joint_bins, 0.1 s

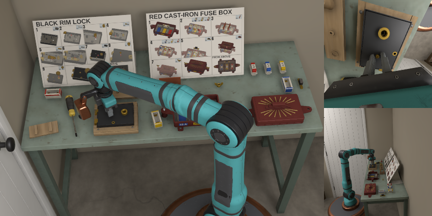R joints -73 -2 106 0 75 -64, 230 546 65, 0 0 -100, -68 -73 0, 17. Camera -770 -70 1521, 58 22 -78, 31 -95 -4

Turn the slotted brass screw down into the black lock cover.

128 128 128 128 128 87 40
